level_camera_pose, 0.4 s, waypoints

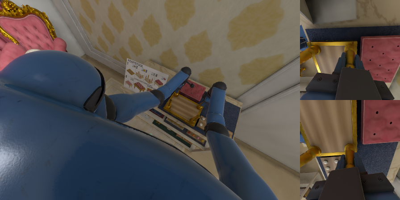R 447 749 384, 0 100 0, 47 0 88, 28. L 253 750 517, 0 100 0, 72 0 69, 28. Base. Camera 881, 0 88 48, 100 0 0
R612687346500600500547500588028 L563687379500600500572500569028 B500500500

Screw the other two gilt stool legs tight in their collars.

R612687346500600500599500512000 L563687379500600500598500479000
